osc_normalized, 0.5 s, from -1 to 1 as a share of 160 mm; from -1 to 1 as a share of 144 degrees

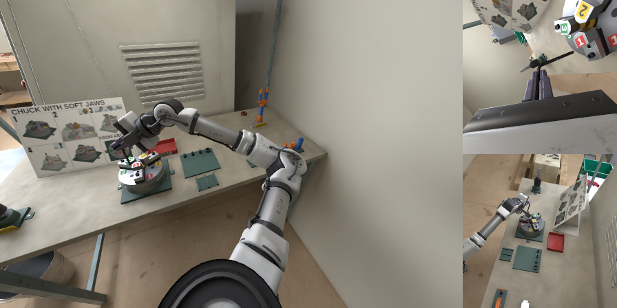R 688 281 237, 11 86 -50, -16 -48 -86, 5. Base. Camera 253 -14 547, 73 -12 -67, -16 -99 0

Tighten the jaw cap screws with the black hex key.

[-0.081, -0.112, -0.080, -0.001, 0.010, 0.064, 0.99, 0.000, 0.000, 0.000]
